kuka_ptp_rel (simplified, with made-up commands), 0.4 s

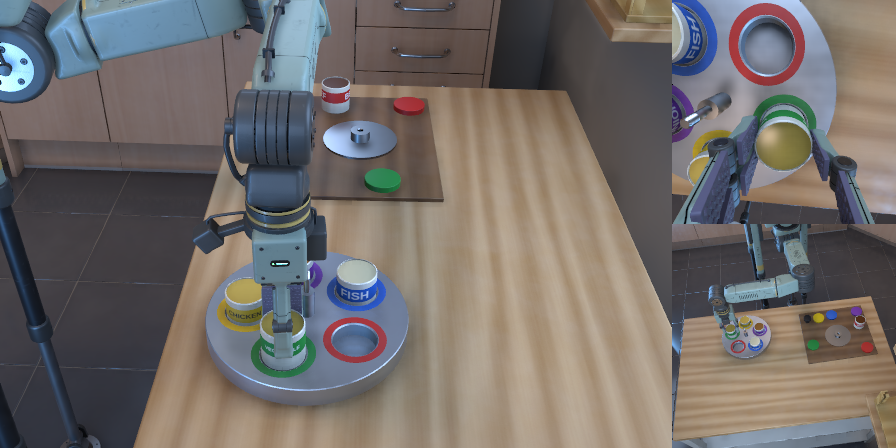R joints 2 103 89 101 -103 -88 -97, 533 -404 71, 0 0 -100, -10 -100 0, 48. Torso joints 619. Camera 478 -1016 659, 15 79 -59, 98 -17 1

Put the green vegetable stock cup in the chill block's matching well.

PTP_REL {A1 0.06, A2 -1.14, A3 1.02, A4 0.40, A5 1.33, A6 0.84, A7 -0.28}
GRIP(44.6)
